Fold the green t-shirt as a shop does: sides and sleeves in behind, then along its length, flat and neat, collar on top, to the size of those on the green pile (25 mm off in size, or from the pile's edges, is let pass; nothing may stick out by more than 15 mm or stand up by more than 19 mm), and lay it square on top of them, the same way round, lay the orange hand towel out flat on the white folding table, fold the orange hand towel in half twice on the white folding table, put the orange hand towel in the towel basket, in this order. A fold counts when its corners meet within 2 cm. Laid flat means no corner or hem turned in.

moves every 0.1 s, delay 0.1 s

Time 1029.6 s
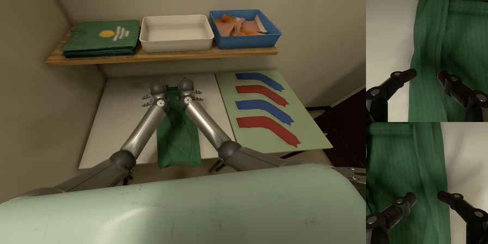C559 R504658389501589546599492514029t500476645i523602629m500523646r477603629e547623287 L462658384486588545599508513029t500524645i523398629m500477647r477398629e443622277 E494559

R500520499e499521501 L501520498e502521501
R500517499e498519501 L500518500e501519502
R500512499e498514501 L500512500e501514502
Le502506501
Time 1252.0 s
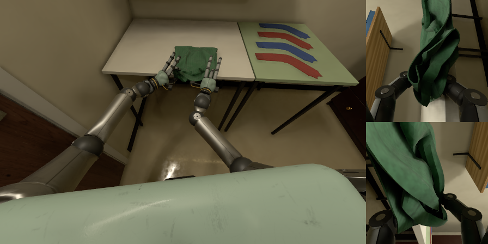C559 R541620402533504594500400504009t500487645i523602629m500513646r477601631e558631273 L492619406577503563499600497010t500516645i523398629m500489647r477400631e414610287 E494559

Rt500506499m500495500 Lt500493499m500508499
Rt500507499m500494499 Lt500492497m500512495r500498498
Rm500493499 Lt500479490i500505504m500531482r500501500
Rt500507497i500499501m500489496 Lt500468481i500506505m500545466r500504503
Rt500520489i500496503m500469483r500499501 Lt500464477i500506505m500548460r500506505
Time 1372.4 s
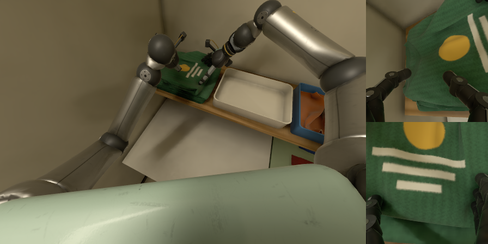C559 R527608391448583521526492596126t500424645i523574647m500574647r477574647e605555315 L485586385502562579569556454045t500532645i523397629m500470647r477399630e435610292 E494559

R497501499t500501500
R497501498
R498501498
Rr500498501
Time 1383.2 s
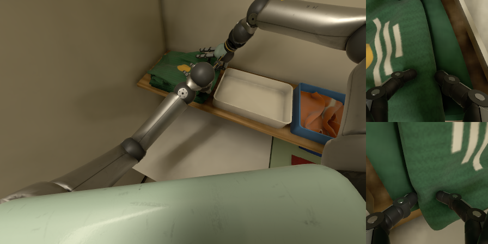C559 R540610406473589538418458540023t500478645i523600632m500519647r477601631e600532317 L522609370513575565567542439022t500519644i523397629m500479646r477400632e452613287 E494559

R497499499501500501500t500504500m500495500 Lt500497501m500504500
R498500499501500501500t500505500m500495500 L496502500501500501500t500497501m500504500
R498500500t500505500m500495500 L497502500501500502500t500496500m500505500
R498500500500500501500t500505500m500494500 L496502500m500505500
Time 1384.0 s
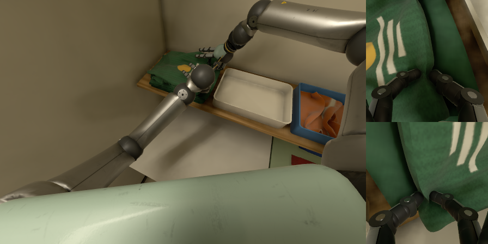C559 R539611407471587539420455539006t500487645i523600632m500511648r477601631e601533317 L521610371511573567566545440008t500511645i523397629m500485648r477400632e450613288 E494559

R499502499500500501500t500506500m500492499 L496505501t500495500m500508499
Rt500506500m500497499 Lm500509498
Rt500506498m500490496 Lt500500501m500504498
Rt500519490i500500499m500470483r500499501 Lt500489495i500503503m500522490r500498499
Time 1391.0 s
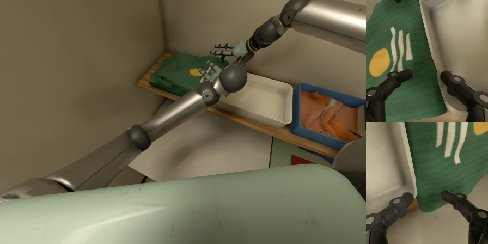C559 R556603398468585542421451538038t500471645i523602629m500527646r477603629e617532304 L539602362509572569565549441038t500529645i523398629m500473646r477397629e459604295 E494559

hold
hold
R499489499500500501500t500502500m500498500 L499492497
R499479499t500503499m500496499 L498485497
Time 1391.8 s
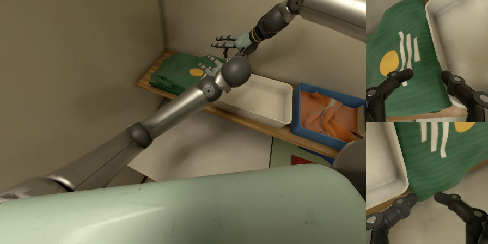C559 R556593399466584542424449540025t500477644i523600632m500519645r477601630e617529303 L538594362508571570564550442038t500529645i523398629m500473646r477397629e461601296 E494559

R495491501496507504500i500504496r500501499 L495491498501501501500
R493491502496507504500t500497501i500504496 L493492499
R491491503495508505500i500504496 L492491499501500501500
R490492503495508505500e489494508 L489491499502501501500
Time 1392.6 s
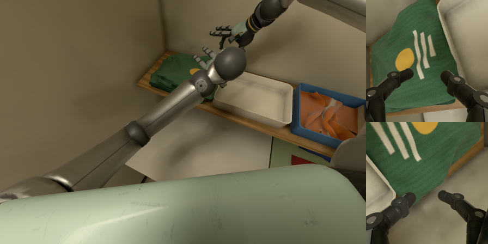C559 R549587402463585538442447563031t500475645i523599632m500524647r477602629e611526308 L531588362507569572561554442038t500529645i523398629m500473646r477397629e458601297 E494559

R483494507496509505500 L480495504501501501500
R481495507496508505500 L478495505501500502500
R480496507495508505500 L477495505
R480496507496508505500 L477496505501501501500
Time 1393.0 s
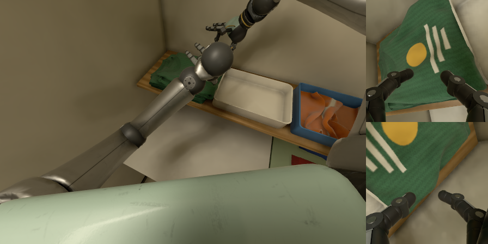C559 R541585406461585536457449574031t500475645i523599632m500524647r477602629e603526313 L521586365506569572560556442038t500529645i523398629m500473646r477397629e453603297 E494559

R480497507496508505500 L476497505501501501500
R481497507496507504500 L477497506501500501500
R481497507497506504500 L477497506501500501500
R480498507497506504500 L477498506501501501500
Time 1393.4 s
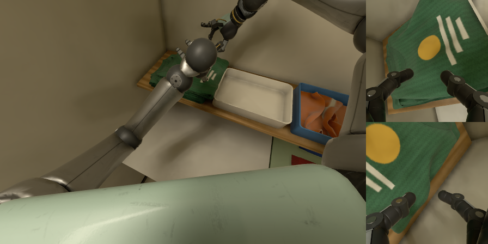C559 R534584410460585535467451581032t500475645i523599632m500524647r477602629e598526317 L513585368506568573558557442038t500529645i523398629m500473646r477397629e449605295 E494559

R481499507497507504500 L477498506501501501500
R482498506497506503500 L478499505501500501500
R488498503498503502500 L486499502
hold
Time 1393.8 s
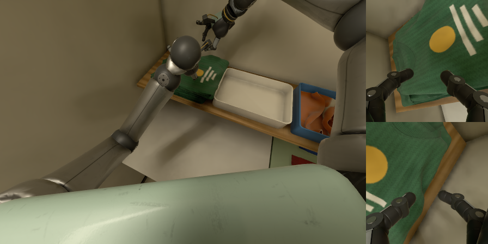C559 R526584413459584535477454586032t500475645i523599632m500524647r477602629e591527321 L504585371506567574557559442038t500529645i523398629m500473646r477397629e445608293 E494559

R500499498
hold
hold
hold
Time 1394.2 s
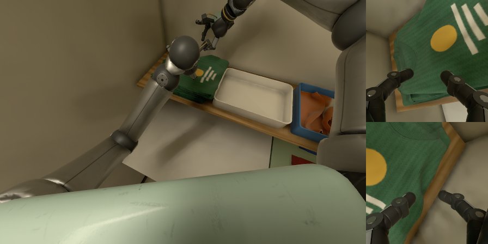C559 R526584413458584535478453586032t500475645i523599632m500524647r477602629e590527321 L503585371506567574557559442038t500529645i523398629m500473646r477397629e445608293 E494559

L497499500
R497499499
hold
hold
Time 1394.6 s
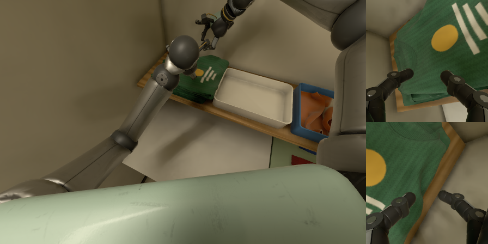C559 R526584414458584535477453586032t500475645i523599632m500524647r477602629e590527321 L503585371506567574557559442038t500529645i523398629m500473646r477397629e445608293 E494559

hold
R493500499501502502500 L492500501499502502500e505504496
R487500500501503504500 L484501504498504504500e506506493
R484501501501503505500 L481503506498504504500e504506494
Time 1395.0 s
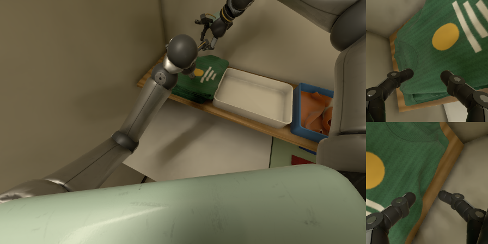C559 R523584414457583536481452586032t500475645i523599632m500524647r477602629e589529321 L500585372506568573553559440038t500529645i523398629m500473646r477397629e446610292 E494559

R483501501501503506500 L482502506498504504500e503504496
R483503501501504506500 L481503506498504505500e504503496
R483502502502504507500 L481502506498505506500e504502496
R482503502502504507500 L481503506498505506500
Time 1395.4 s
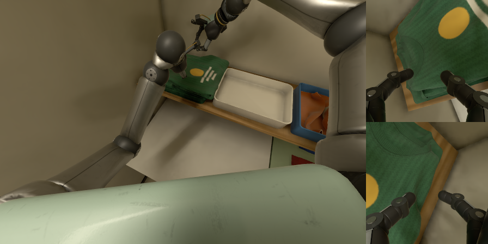C559 R517586415452579539489450586032t500475645i523599632m500524647r477602629e590531322 L493587375505571571546561435038t500529645i523398629m500473646r477397629e447611290 E494559

R482504502501504507500 L481504506497505506500
R480506502501504507500 L480505507497505506500
R479507503502505508500e497512503 L480505507498506506500
R480507504502505508500 L481505507498506506500
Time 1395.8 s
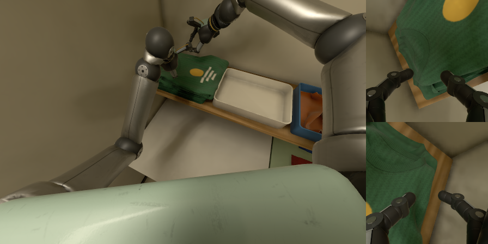C559 R508588418446571545501448585032t500475645i523599632m500524647r477602629e590538323 L484589379504574567533562429038t500529645i523398629m500473646r477397629e449613288 E494559

R480506504502505508500i500504496 L481505506497506506500
R481507504502505508500 L483506506497506506500
R482508504501504507500 L484507506498506507500
R482508504501503505500 L484507505498505507500
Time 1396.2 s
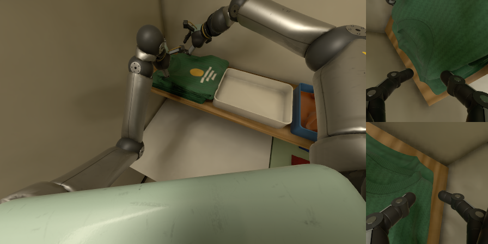C559 R500592420442564550513447584032t500475645i523599633m500524647r477602629e588544324 L477593382503577563520561424038t500529645i523398629m500473646r477397629e450612288 E494559

R482508504501502503500i500504496 L485506504498505506500
R482508504500501502500 L487507504498505505500
R484509504 L488507504499505505500
R485509504 L489507503499505505500
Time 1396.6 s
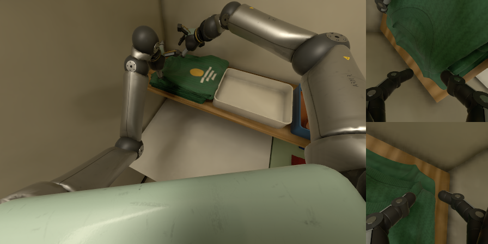C559 R494595423441562551517448584032t500475645i523599633m500524647r477602629e584547326 L472596385501579561511560421038t500529645i523398629m500473646r477397629e450612288 E494559

R486510503500500500500i500504496 L490507502498505505500
R487510503 L491507502498504505500
R489509502499500500500 L493506502499504504500
R493505501 L495504500
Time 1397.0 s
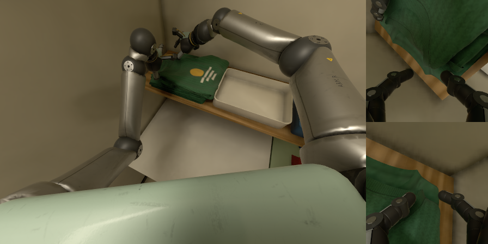C559 R488601425441563550517448584032t500475645i523598633m500524647r477602629e576550328 L468599386500581559499559419038t500529645i523398629m500473646r477397629e449612288 E494559

Ri500504496 L498501499500501501500
hold
L500499498
hold
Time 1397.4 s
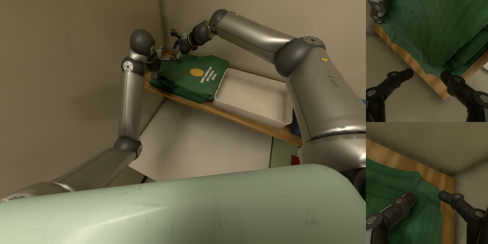C559 R487601425441563550517449584032t500475645i523598633m500524647r477602629e576550328 L468600387499581559498559419038t500529645i523398629m500473646r477397629e449613288 E494559

Ri500504496
hold
R500499498
Ri500507494
hold
Ri500504496
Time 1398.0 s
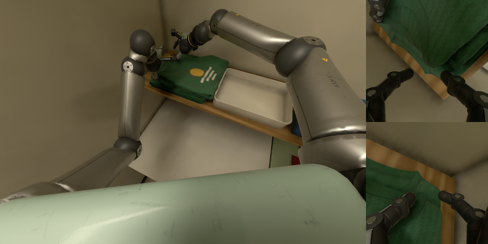C559 R488601425441563550517449584032t500475645i523598633m500524647r477602629e576550328 L468600387499581559498559419038t500529645i523398629m500473646r477397629e448613288 E494559

hold
R500500499499500501500 L499500499499500500500
R500502499496501502500i500504497 L499502499498500500500t500495499i500501501m500507499r500501501
R501504499493502503500i500504496 L499504500497500500500t500499500i500499500m500501500r500499500
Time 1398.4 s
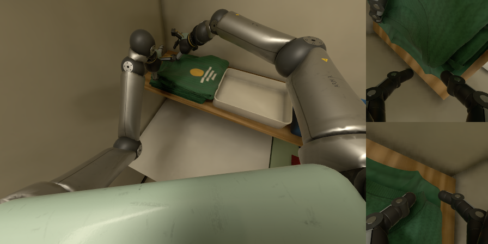C559 R488601425440563550517449584032t500475645i523599632m500524647r477602629e576550328 L468600387499581558498558419038t500529645i523398629m500473646r477397629e449612288 E494559

R501506500492502503500 L499505500497500500500t500496499i500500501m500504499r500500501
R502506500492502503500i500503497 L499505500496500500500t500500501m500499501
R502507500491503504500i500502498 L499506499496500500500i500501500m500499501
R502506500491503504500 L499505499496499500500r500499499
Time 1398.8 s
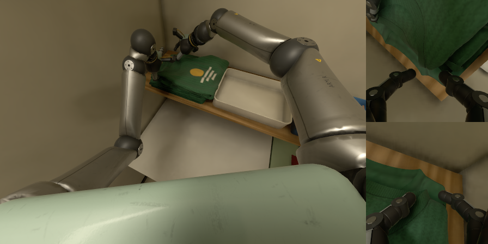C559 R489604426438566544522462590032t500475645i523599632m500524647r477602629e571551329 L467603387499585553498553415032t500526645i523398630m500476646r477398630e450611289 E494559

R502506499491502504500 L499506500496499500500i500498498
R501504499492502504500 L499505500496500500500
R502505499492502503500i500502498 L499505499497500500500
R501503499495501502500 L499503499498500500500
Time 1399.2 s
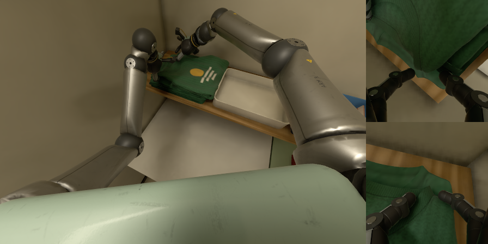C559 R489607427436567537528475593032t500475645i523599633m500524647r477602629e565552330 L467606387499588548499548412034t500527645i523400632m500475647r477397629e451610290 E494559

R500501498498501501500 Li500496497
hold
Ri500503498 Li500498498
hold
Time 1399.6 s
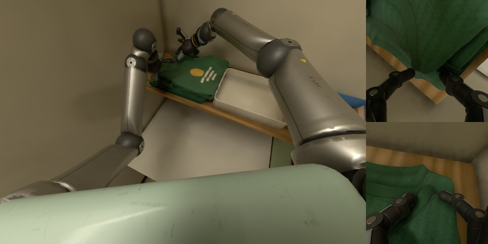C559 R490608427435568535529479593032t500475645i523597634m500524647r477602629e564552330 L467607387499588547499547412034t500527645i523398629m500475647r477397629e451610291 E494559

Ri500504496
Ri500504496
R500499497i500503497
L500499499
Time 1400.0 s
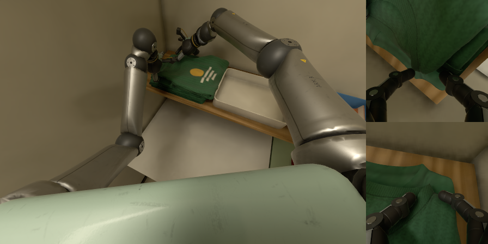C559 R490608427435568535529479593032t500475645i523600631m500524647r477602629e564552330 L467607387499588547499547412034t500527645i523397629m500475647r477397629e451610291 E494559

R500499496
hold
hold
hold
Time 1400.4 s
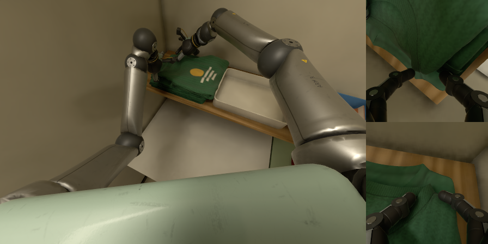C559 R490608427435568535529479593032t500475645i523602629m500524647r477602629e565552330 L467607388499588547499547412034t500527645i523397629m500475647r477397629e451610291 E494559

R499500498 L499500499
R498501498 L499501499
R497501498 L499501499
R497501498 L500501499
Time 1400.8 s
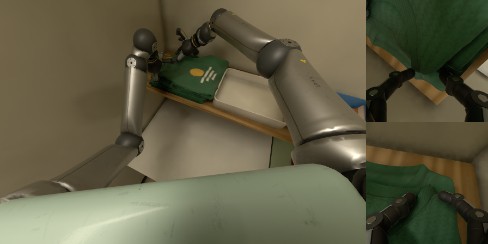C559 R489609427435568535529479593032t500475645i523602629m500524647r477602629e563552330 L467607388499588547499547412034t500527645i523397629m500475647r477397629e451610291 E494559

R498501498 L500501500t500500499
R498501498 L499501500
R498501499 L499501500
hold
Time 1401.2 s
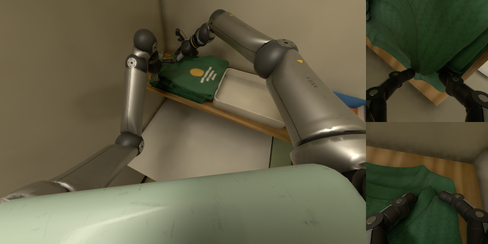C559 R488609427435568535529479593032t500475645i523602629m500524647r477602629e562552330 L467607388499588547499547412033t500526645i523397629m500475647r477397629e451610291 E494559

R499500498
hold
Lt500501501
hold
Lt500502501
R499500498
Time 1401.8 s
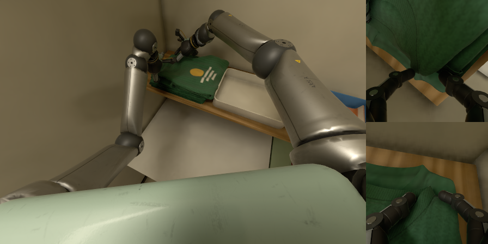C559 R488610428435568535529479593032t500475645i523602629m500524647r477602629e561553330 L467608388499588547499547412033t500526645i523397629m500475647r477397629e451610291 E494559

R498501498 L499501499
R497501498
R498501498
R498501498
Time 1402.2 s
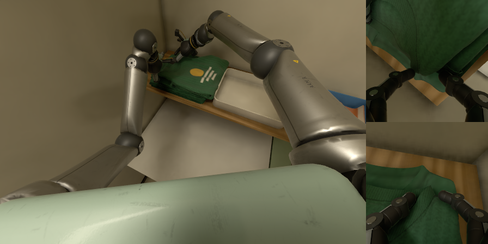C559 R488610428435568535529479593031t500475645i523602629m500524647r477602629e560553330 L467608388499588547499547412033t500526645i523397629m500475647r477397629e451610291 E494559

R498501498
R498501498 L499501500t500503501
Rt500499500
hold
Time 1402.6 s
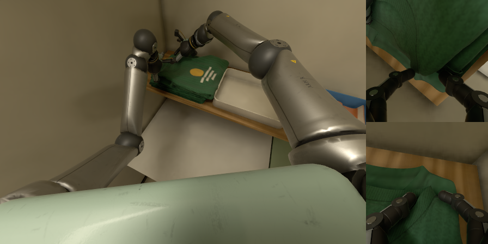C559 R487611428435568535529479593031t500475644i523602629m500524647r477602629e558553330 L467608389499588547499547412033t500526645i523397629m500475647r477397629e450610291 E494559

hold
R499501498
Rt500498501 Lt500503501
R498502498
hold
L499502500
hold
Rt500497501
hold
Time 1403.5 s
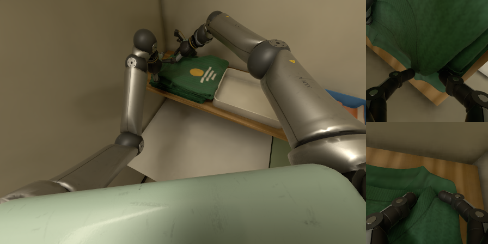C559 R487611429435567535529479593031t500475645i523602629m500524647r477602629e557553331 L467608389499588547499547412034t500526645i523397629m500475647r477397629e450610292 E494559

hold
Rt500502501m500496500 Lt500497500m500504500
R500502499t500504500m500495500 L500502501t500495500m500505500
R501502499t500504500m500495500 L500502502m500505500
R502503499t500505500m500495500 L500501502t500495500m500505500
Rt500505500m500495500 L500500502t500496500m500505500
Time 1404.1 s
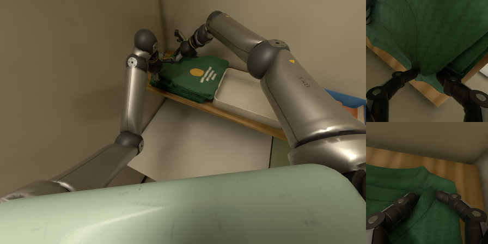C559 R487611429435567535529479594024t500478645i523602629m500519647r477602629e557553331 L467608389499588547499547412025t500522645i523397629m500480647r477397629e451609292 E494559

R503503499m500495500 L501500502t500496500m500505500
Rt500505500m500495500 L501501502t500496500m500505500
Rt500505500m500495500 L501501502t500496500m500505500
R502503499t500505500m500495500 L501501503t500496501m500506500
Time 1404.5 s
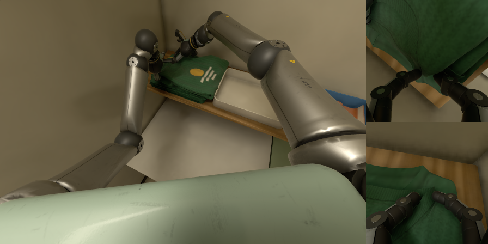C559 R487611429435567535529479594015t500482645i523602629m500514647r477602629e558553330 L468608390499588547499547412015t500518645i523397629m500485647r477397629e450609292 E494559

R501503499t500505500m500494500 L501502503t500496501m500506500
R501503499t500505500m500494500 L500502502t500496500m500506499
Rt500505500m500494500 L500502501t500495500m500506500
Rt500505500m500494500 Lt500495500m500506500
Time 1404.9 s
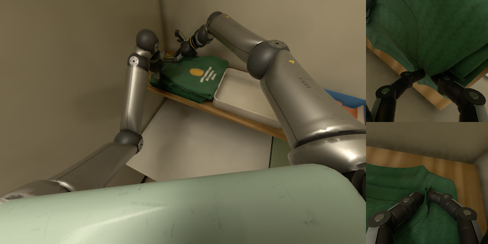C559 R488611429435567535529479593005t500485645i523602629m500508647r477602629e557553331 L468609392499588547499547412005t500513645i523397629m500490647r477397629e450608293 E494559

R501503499t500506499m500494499 Lt500495500m500506500
Rt500502499m500497499 Lt500495500m500508499
R500503499t500515494i500497502m500479489r500497503 L499501500t500494499
Rt500526485i500495504m500464474r500495504 Lt500498499m500506498
Rt500534478i500494505m500455461r500494505 Lt500485493i500503503m500525487r500503503
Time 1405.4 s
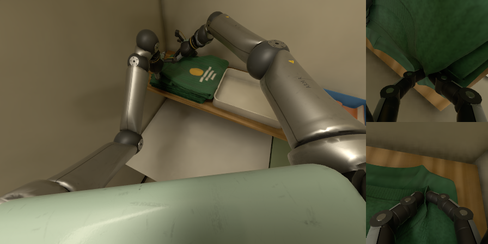C559 R487611429435567535529479593000t500487645i523601630m500505647r477601630e557553331 L468609392499588547499547412000t500510646i523397629m500492649r477397629e450608293 E494559

Ri500494505r500494505 L499502501t500474485i500506505m500541471r500506505
Ri500494505r500494505 Lt500466477m500550457
R500503499i500493505r500493505 L500501500i500506505r500506505
Ri500493504r500493505 Li500506505m500549458r500506505
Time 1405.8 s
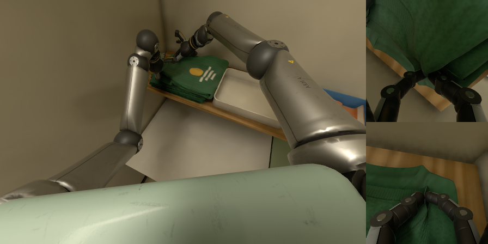C559 R487611429435567535529479593000t500487645i523595635m500504646r477595635e557553331 L468609392499588547499547412000t500510645i523402633m500493648r477402633e450608293 E494559

Ri500493504r500493504 Li500506505r500507505
Ri500493504r500493504 Li500507505r500507505
Ri500494504r500493504
Ri500494503r500493504 Lr500505503
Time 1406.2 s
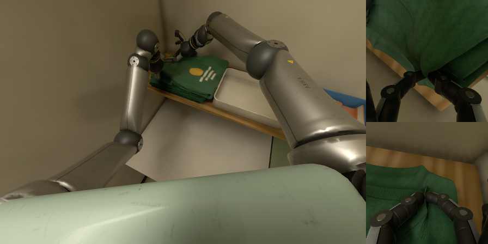C559 R487611429435567535529479593000t500487645i523587640m500504646r477587641e557553331 L468609392499588547499547412000t500510645i523408638m500493648r477409639e450608293 E494559

Ri500493503r500494503 Li500502501
R500502499i500494503 L499500500i500502501r500504502
R500499499501501499500r500497501 L499498499501500500500i500503501r500504502
R499496499r500498501 L498495499502500500500i500503502r500504502
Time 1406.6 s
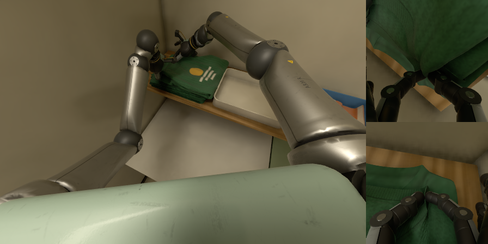C559 R487611429435567535529479593000t500487645i523579644m500504646r477580644e557553331 L468609392499588547499547412000t500510645i523412641m500493648r477414642e450608293 E494559

R498493498502501499500 L497493498503500500500i500504502r500504502
R497491497503501499500 L497492497503500499500i500505502r500504502
R496492496503501499500 L496494496503501499500i500502501
R494494497503501499500 L495495497503501500500i500503501r500503501
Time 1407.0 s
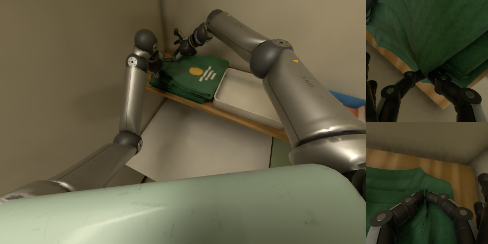C559 R487609429437568538530476592000t500487645i523577645m500504646r477578645e560552329 L467607391499587550499550413000t500510645i523417643m500493648r477419644e449609291 E494559

R493496499503501499500 L493497499503501500500i500504501
R491498500502501499500 L492498500503501500500i500503501
R490499500502501499500 L491499500503500500500i500502501r500501500
R490498501503501499500 L490498500503500500500
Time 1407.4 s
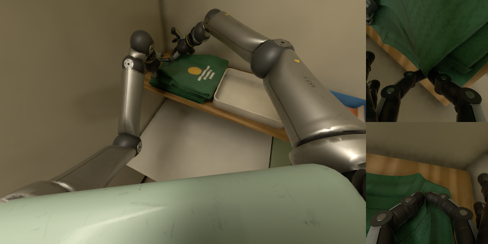C559 R484608430438567541531473591000t500487645i523577645m500504646r477578645e559552330 L465606392500584554497554416000t500510645i523422645m500493648r477422645e448611290 E494559

R490498500 L491498499
R492498500502500499500 L492499499502501500500
R495498499 Li500501500
Rm500456462 L498499499
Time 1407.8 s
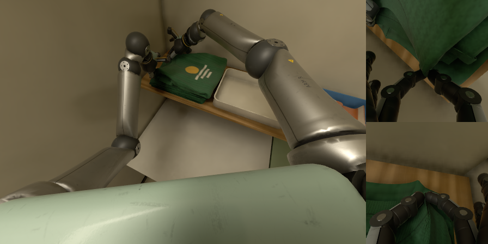C559 R480607431439566543531469590000t500487645i523577645m500504646r477578645e555552330 L461605392500582557497557418000t500510645i523422645m500493648r477422645e447612289 E494559

hold
hold
hold
hold
L499499498
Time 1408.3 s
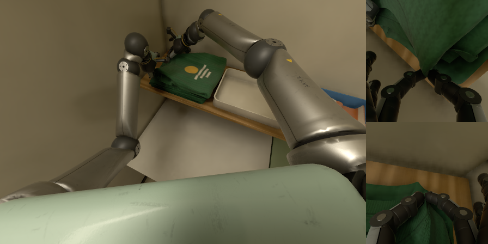C559 R480607431439566544531469590000t500487645i523577645m500504646r477578645e555552330 L461605392500582557497557418000t500510645i523423645m500493648r477422645e447612289 E494559

R498500498501501500500 L496500498501500500500
R495501500501502500500 L494500499502500500500
R493501501501502500500 L492500499502501500500
R492501502502502499500 L491501499502501500500
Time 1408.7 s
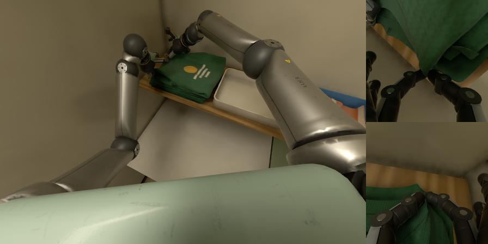C559 R478608432440566546533468589000t500487645i523577645m500504646r477578645e552553330 L459606392501581559496559419000t500510645i523423645m500493648r477422645e446613288 E494559

R492501502502502499500 L491501499503501500500
R493500502502502500500 L491500499503501500500
R494500501502502500500 L492500499503500500500
R495500500502502499500 L494500499502500500500
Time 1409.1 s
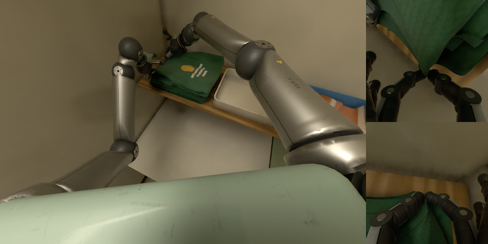C559 R475608435442565549535465587000t500487645i523577645m500504646r477578645e548553329 L455606392501578562495562422000t500510645i523423645m500493648r477422645e445615286 E494559

hold
L499499498
hold
R501499497
hold
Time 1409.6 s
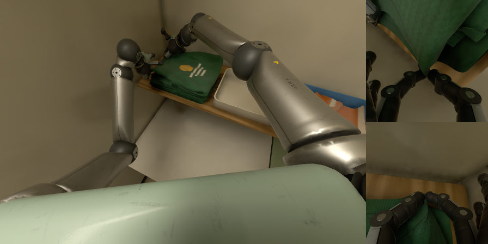C559 R474608435443565550535464586000t500487645i523577645m500504646r477578645e547553329 L454606392501578563495563422000t500510645i523423645m500493648r477422645e444616285 E494559

hold
L499499499
hold
hold
R501500496
